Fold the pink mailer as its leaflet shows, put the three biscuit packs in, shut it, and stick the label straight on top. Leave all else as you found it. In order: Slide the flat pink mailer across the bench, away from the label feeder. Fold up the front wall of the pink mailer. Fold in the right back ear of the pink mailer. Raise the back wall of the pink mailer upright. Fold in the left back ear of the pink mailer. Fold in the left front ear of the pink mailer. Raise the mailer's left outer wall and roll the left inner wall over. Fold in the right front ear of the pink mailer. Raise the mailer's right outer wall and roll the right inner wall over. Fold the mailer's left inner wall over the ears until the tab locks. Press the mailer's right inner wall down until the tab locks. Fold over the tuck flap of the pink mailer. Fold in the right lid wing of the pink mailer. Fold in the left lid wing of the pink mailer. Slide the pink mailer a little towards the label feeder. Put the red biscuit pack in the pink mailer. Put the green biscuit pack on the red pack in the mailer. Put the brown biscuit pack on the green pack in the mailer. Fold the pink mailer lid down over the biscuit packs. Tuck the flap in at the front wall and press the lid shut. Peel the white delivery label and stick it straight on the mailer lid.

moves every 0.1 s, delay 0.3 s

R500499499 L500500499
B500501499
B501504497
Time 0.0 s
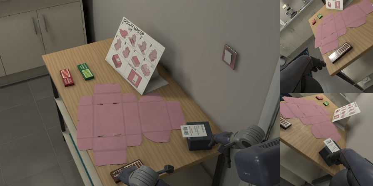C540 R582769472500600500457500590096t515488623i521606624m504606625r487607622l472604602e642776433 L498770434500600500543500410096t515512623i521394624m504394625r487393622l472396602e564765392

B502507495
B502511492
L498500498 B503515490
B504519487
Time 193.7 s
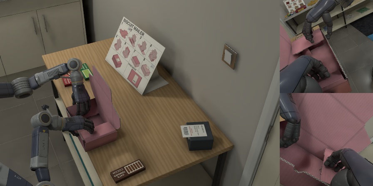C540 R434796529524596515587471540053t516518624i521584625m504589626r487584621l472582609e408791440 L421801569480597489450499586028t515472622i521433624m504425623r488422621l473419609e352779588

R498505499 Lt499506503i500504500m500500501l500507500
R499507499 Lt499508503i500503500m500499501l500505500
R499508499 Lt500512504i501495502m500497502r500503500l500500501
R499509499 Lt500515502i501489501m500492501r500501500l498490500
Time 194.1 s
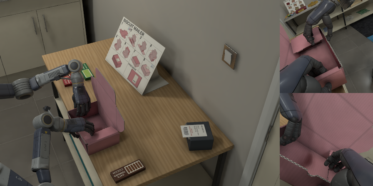C540 R434799529521597515588474541051t516518624i521584625m504586626r488582621l472582609e408792440 L421803568479597488450500586008t516459620i520437624m504436623r488427621l473432609e351780588

R500507499 Lt500511501i501488500l498488500
Lm500495500r500499500l500492500
Li500499500r500499500
L499499500i499503500l501500500
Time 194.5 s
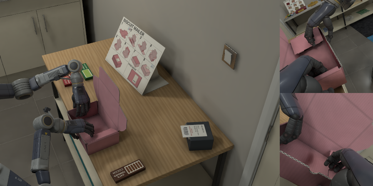C540 R434801529521597515588475541051t516519624i521584625m504586626r488581621l472582609e407794440 L421803569479597488450500586026t515473624i521432626m504431625r488429622l472432610e351780588

hold
L499500499m500501500r500501500
L499501500i500501500
L499502501m500502500r500502500
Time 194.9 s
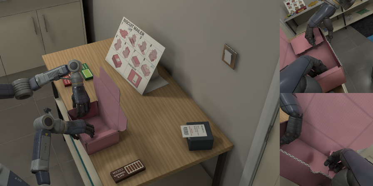C540 R434802529520597515588475541051t516519624i521584625m504586626r488581621l472582609e406794439 L421803569479597488450500586037t515478624i521426625m504426625r488426622l472424610e351780588

hold
Lm500502500
hold
Lm500502500
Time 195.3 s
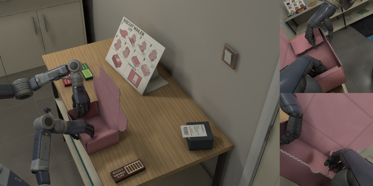C540 R434802528520597515588475541051t516519624i521584625m504586626r488581622l472582609e406794439 L421803569479597488450500586037t515479624i521427625m504426625r488426622l472425610e351780588

Lt500497500i500503500m500501500l500503500
L499502497500498500500t500496500i500505500l500504500
L499505493500497500500t500496500i501500500l500504500
L499505492500498500500t500496500i500498500l500505500
